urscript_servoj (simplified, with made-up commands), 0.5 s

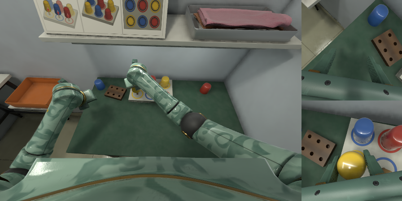R joints 42 -13 -44 70 32 -93 53, 543 92 103, 47 18 -87, 38 -93 1, 52. L joints 6 32 -11 127 52 -122 94, 418 331 119, 44 24 -87, 49 -87 1, 70. Torso joints 382. Base. Head 0 58. Camera 120 0 605, 53 0 -85, 0 -100 0
right: servoj([0.7278, -0.2291, -0.7697, 1.2262, 0.5550, -1.6259, 0.9249])
right: rq_move(133)
left: servoj([0.1049, 0.5554, -0.2000, 2.2100, 0.8991, -2.1242, 1.6341])
left: rq_move(92)
set_torso([0.382])
set_base([0.000, 0.000, 0.0000])
set_head([0.0006, 1.0123])

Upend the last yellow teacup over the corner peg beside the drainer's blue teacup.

right: servoj([0.7174, -0.2214, -0.7826, 1.2081, 0.5383, -1.5852, 0.9166])
right: rq_move(144)
set_base([0.000, 0.000, 0.0006])
